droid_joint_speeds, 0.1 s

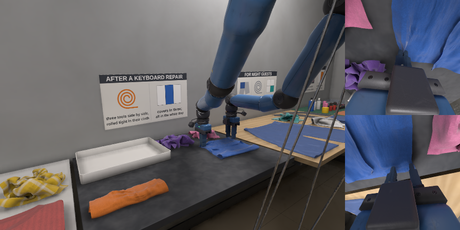R joints 3 21 69 0 -91 -88, 561 -246 28, -1 0 -100, 100 -9 -1, 36. L joints -27 41 33 0 -74 -68, 579 -40 14, 1 0 -100, -100 8 -1, 2. Torso joints 747. Base. Camera -191 600 388, 85 -49 -20, -51 -86 -4

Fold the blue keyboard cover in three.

[0.00, -0.01, 0.03, 0.00, -0.02, 0.00, 0.62, 0.00, 0.00, -0.01, 0.00, 0.00, 0.00, 0.97, 0.000, 0.000, 0.000, 0.00]
